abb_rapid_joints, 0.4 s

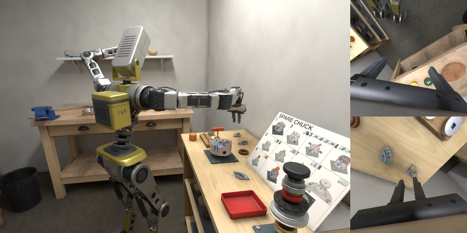R joints 85 51 -85 65 83 -75 16, 591 -396 130, 27 -1 -96, 3 100 0, 23. L joints -3 131 30 101 136 -101 29, 331 316 410, 0 0 -100, 0 100 0, 110. Torso joints 434. Base. Camera -552 -799 509, 74 60 -28, 62 -78 -3
T_ROB_R: MoveAbsJ [85.1,51.4,-84.6,65.0,82.5,-75.0,15.8], vmax, fine, tool0;
T_ROB_R: g_MoveTo 22.9;
T_ROB_L: MoveAbsJ [-3.4,131.3,30.3,101.4,136.3,-100.9,29.0], vmax, fine, tool0;
T_ROB_L: g_MoveTo 110.0;
Set_torso [433.7];
Set_base [0.0,0.0,0.0];

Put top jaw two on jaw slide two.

T_ROB_R: MoveAbsJ [78.4,41.2,-83.4,49.3,80.1,-62.8,11.3], vmax, fine, tool0;
T_ROB_L: MoveAbsJ [-3.5,131.3,30.4,101.3,136.4,-101.0,29.0], vmax, fine, tool0;
